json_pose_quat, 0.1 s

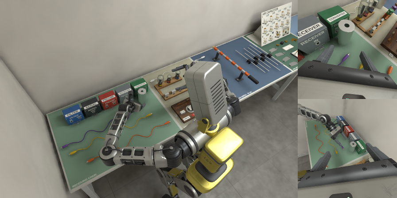R 375 -110 303, 59 66 -47, 81 -47 35, 110. L 508 79 91, 34 -70 -63, -90 -43 0, 82. Base. Camera -154 532 1156, 47 -39 -79, -63 -78 1
{"right": {"position": [0.375, -0.110, 0.303], "rotation": [0.111, -0.694, -0.504, -0.503], "gripper": 0.110}, "left": {"position": [0.508, 0.079, 0.091], "rotation": [0.229, 0.763, -0.481, 0.365], "gripper": 0.082}, "base": [0.000, 0.000, 0.000]}

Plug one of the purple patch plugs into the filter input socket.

{"left": {"position": [0.506, 0.091, 0.079], "rotation": [0.258, 0.723, -0.543, 0.341]}}
